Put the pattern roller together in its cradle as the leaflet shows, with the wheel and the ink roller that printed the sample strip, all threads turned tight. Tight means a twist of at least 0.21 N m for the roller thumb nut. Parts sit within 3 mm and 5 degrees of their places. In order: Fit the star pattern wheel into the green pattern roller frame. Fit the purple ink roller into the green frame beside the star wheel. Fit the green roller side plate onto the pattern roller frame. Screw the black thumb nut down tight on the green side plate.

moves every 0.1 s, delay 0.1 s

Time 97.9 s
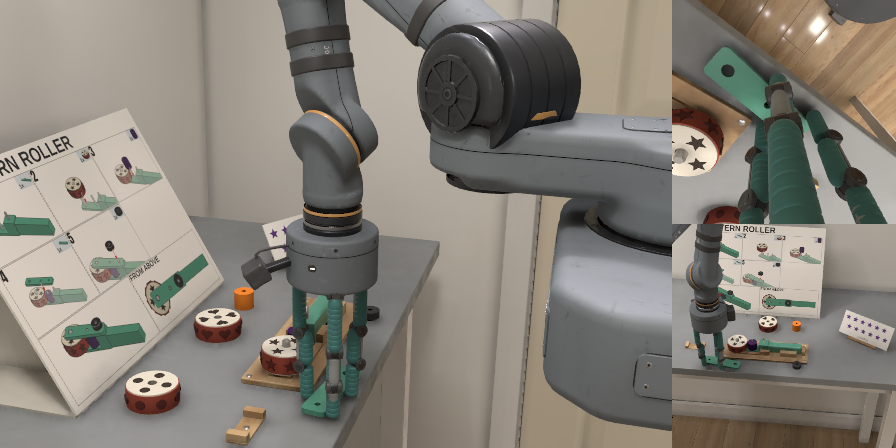C518 R499620475500600500591500459044e496488480

R498461505500483499500e521464474
R497473510500474499500e514475482
R496487512499468500500e510491492
R495494514499464500500e506499497
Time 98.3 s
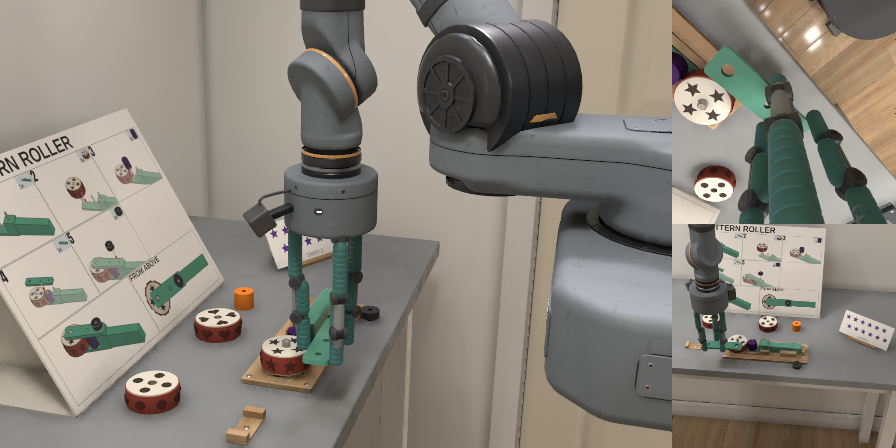C518 R498606477500600500597500476044e504473470

R495497513500463500500e502501500
R496500513501463500500
R496500514501464500500
R496500514500464500500
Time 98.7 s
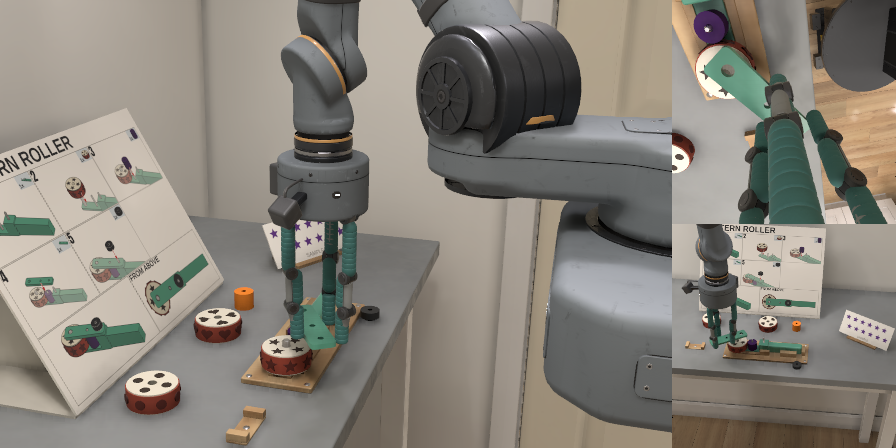C518 R496604482500600500596500530044e506473470

R495500513500464501500
R495500513500464501500
R496500513500464500500
R496500514500464500500
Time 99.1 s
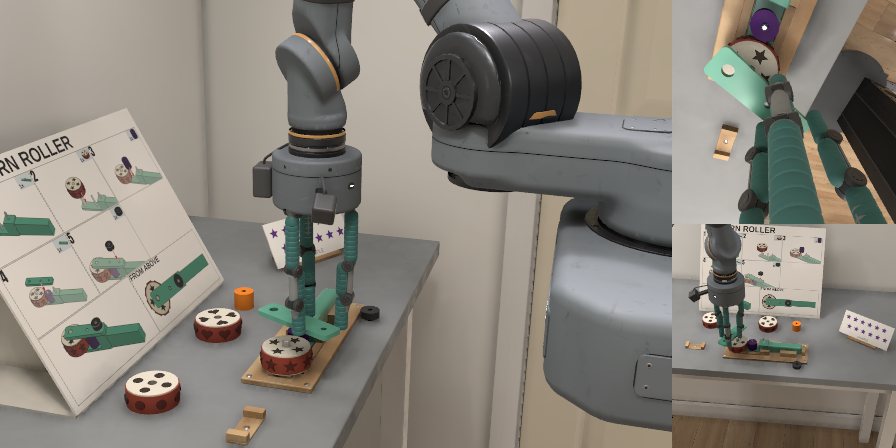C518 R494604488500600500566500576044e505474475

R496500513500464500500
R496500513500464501500
R496500513500464501500
R495500514500464500500
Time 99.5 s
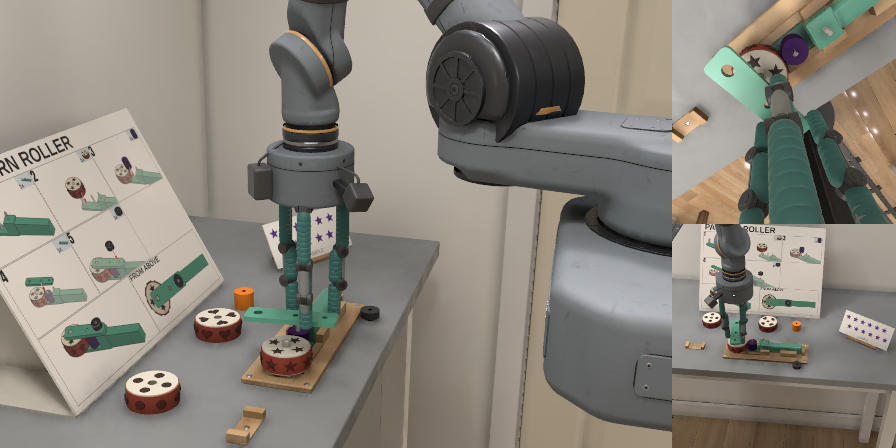C518 R493604495500600500509500600044e506475479

R495500513500464500500
R495500513500464500500
R496500513500464501500
R496500513500464501500
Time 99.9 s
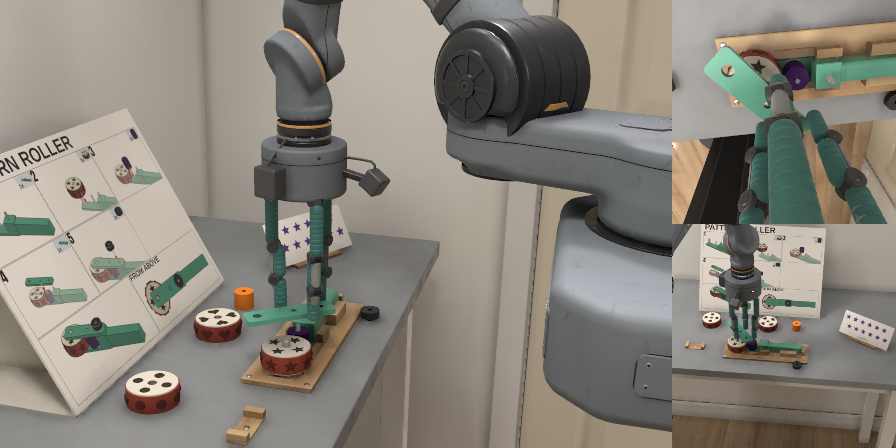C518 R490604501500600500455500589044e506476483

R496500514500464500500
R496500513500465500500
R496501512500467500500
R497505509500474500500
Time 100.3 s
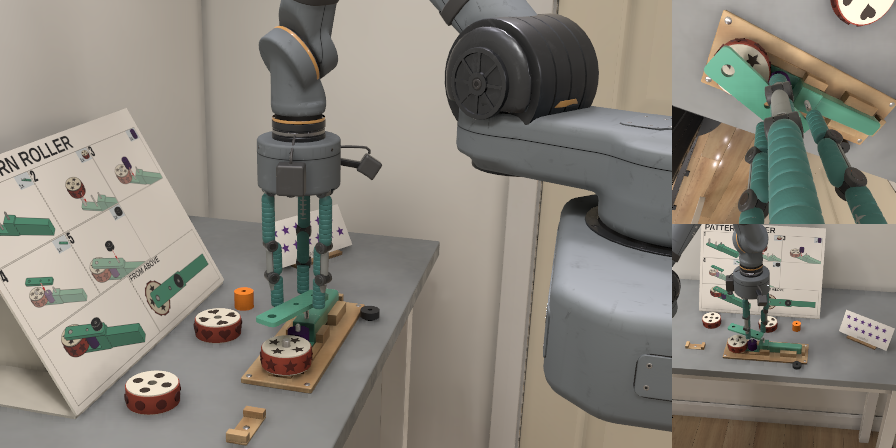C518 R489604506500600499419501558044e507478487

R498508506501483500500
R499506503501491501500
R500502501
hold
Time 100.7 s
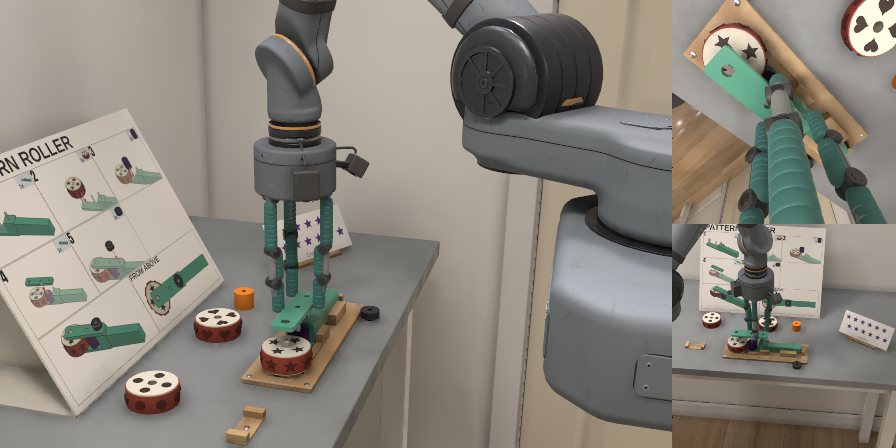C518 R488606510500600500404500527044e506480489

R500500500
hold
R499502500
R500504500
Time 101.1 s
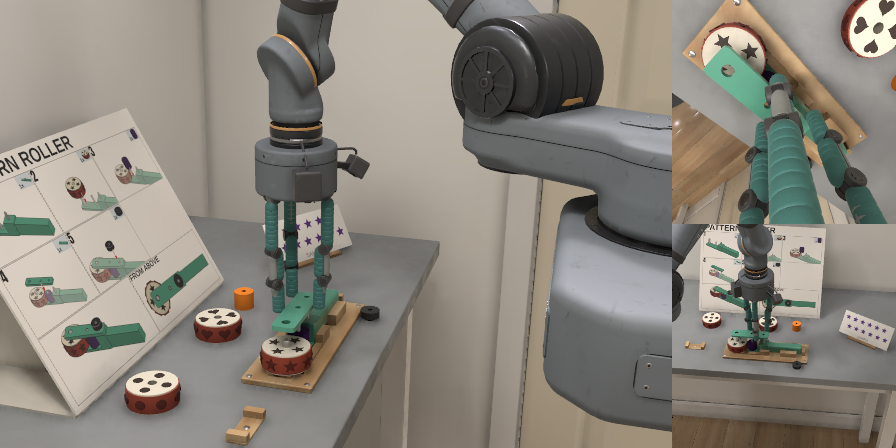C518 R488606510500600500404500527044e506480490

R500505500
R500505500
R500505500
R500504500
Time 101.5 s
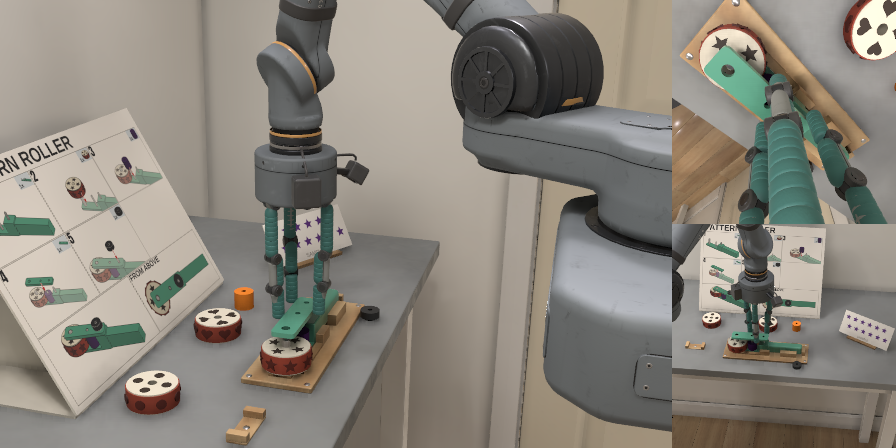C518 R488608510500600500404500527044e505482490

R500504500
R500505500
R500505500
R500504500
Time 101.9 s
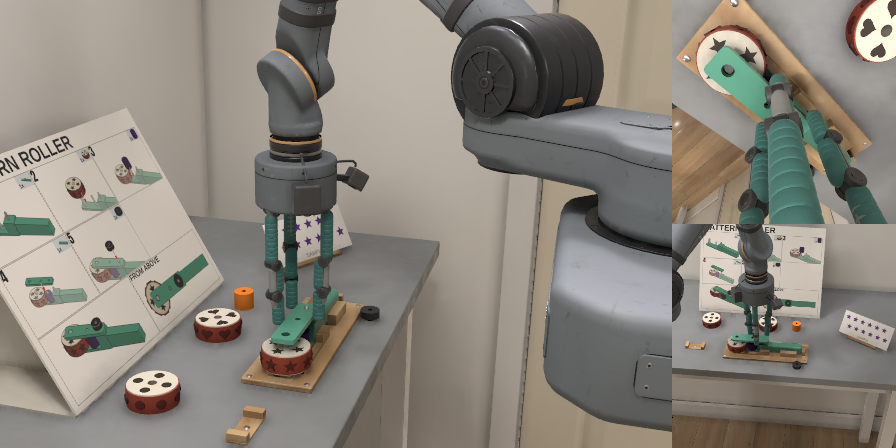C518 R488611510500600500404500527044e505483491

R500504500
R500504500
R500503500
hold
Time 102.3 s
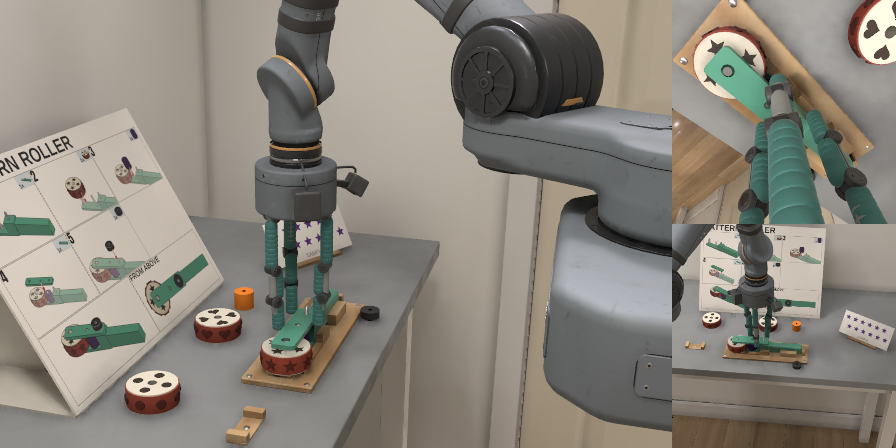C518 R487612510500600500404500527044e504485492

hold
R500501499500500500510
hold
hold
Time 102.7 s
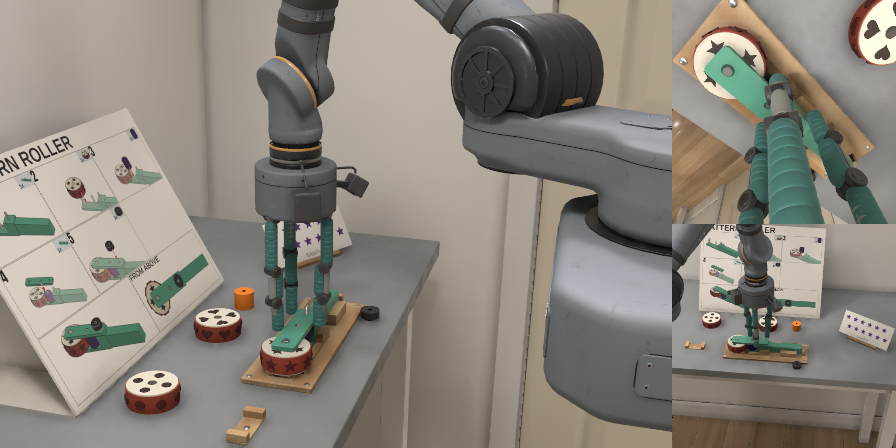C518 R488613510500600500404500527048e504485492

hold
hold
hold
R500487501
R502476503
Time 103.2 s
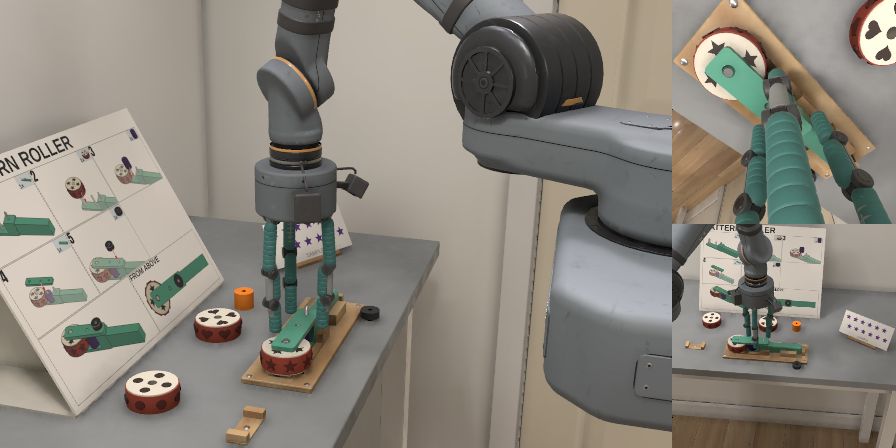C518 R488613509500600500404500527054e504485492

R512476511500502500500
R523483522499505500500
R530491532499506500500
R533498536500507500500
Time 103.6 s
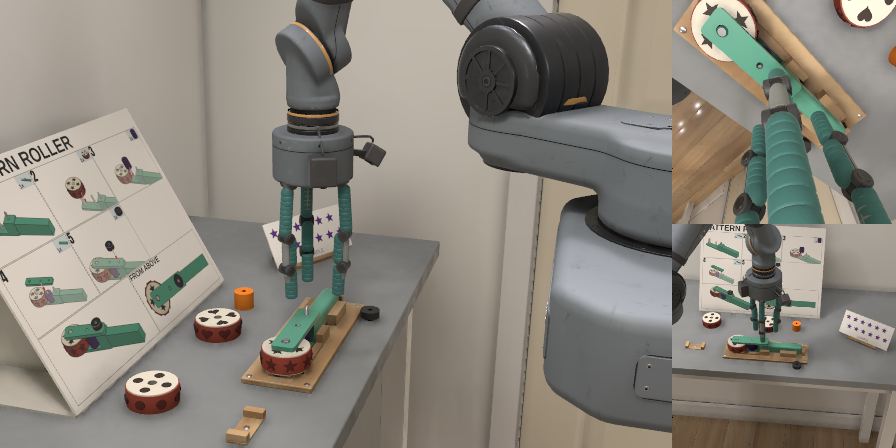C518 R494603516500600500405500531054e511478492

R534500535500507500500
R532502533500507500500
R526513528500505500500
R519525520500504499500
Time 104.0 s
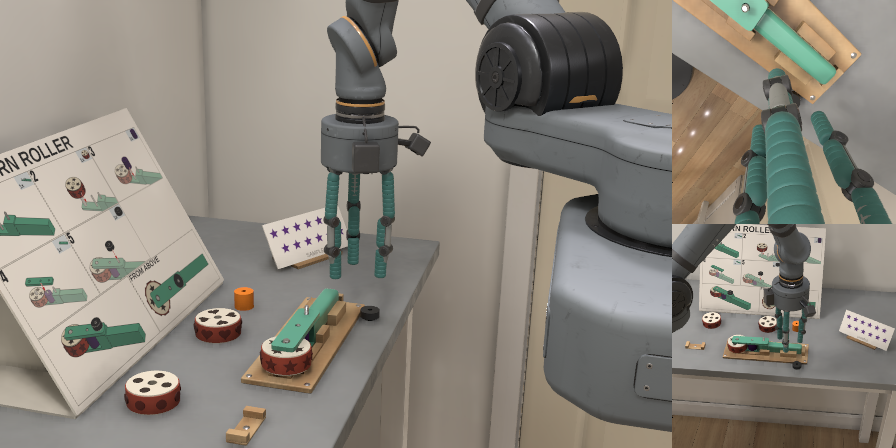C518 R509604531499600499409500541054e523480502

R510527511501502499500
R504522504
R501512500
hold
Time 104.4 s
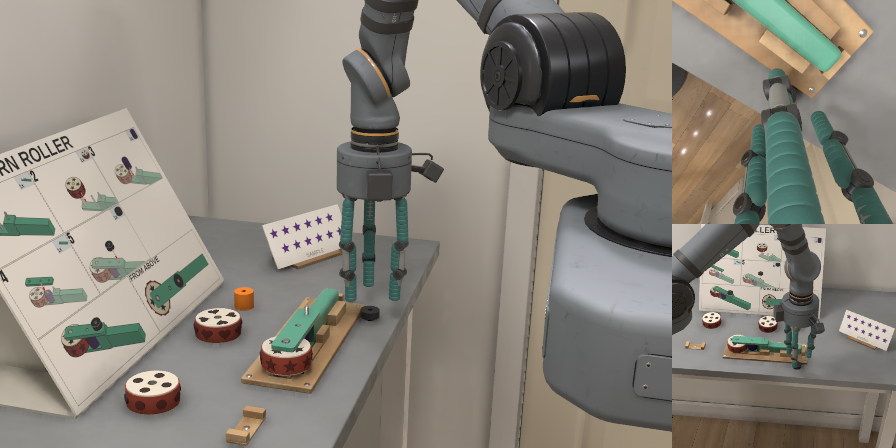C518 R513613536500600499410501543054e525488510

hold
hold
R499503500500507500489
R499507500500514500488
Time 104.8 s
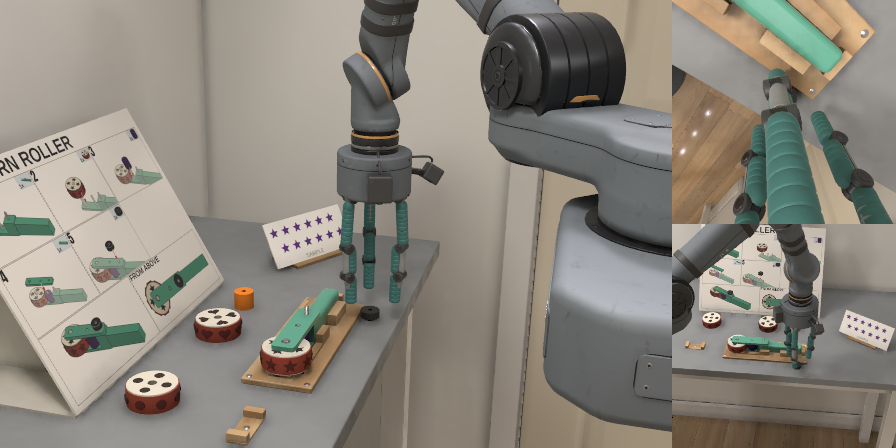C518 R513614536500600500410500544054e525489510

R499509500500513500500
R499509500500509500500
R499509500
R500509501
